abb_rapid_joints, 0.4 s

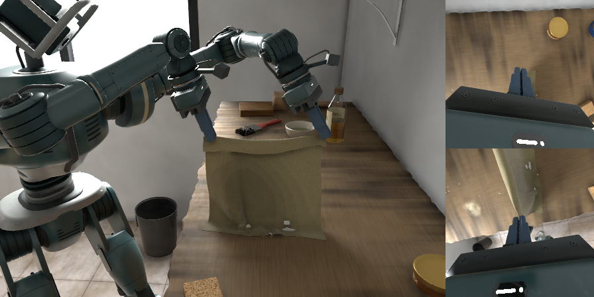R joints 103 -17 -72 74 -94 91 54, 376 222 1110, 20 27 -94, 62 -78 -10, 2. L joints -49 121 60 93 -95 77 53, 555 399 1112, 48 20 -85, 38 -93 0, 2. Torso joints 371. Camera 960 -298 1417, -66 63 -40, 70 72 -2
T_ROB_R: MoveAbsJ [102.7,-16.6,-72.0,74.0,-94.3,91.4,54.3], vmax, fine, tool0;
T_ROB_R: g_MoveTo 1.9;
T_ROB_L: MoveAbsJ [-48.6,120.6,60.1,93.2,-94.7,76.5,53.3], vmax, fine, tool0;
T_ROB_L: g_MoveTo 1.8;
Set_torso [371.4];

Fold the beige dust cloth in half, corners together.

T_ROB_R: MoveAbsJ [97.2,-19.0,-76.8,78.3,-98.7,84.5,59.4], vmax, fine, tool0;
T_ROB_R: g_MoveTo 0.0;
T_ROB_L: MoveAbsJ [-48.8,111.5,55.7,100.8,-100.2,72.7,53.8], vmax, fine, tool0;
T_ROB_L: g_MoveTo 0.2;
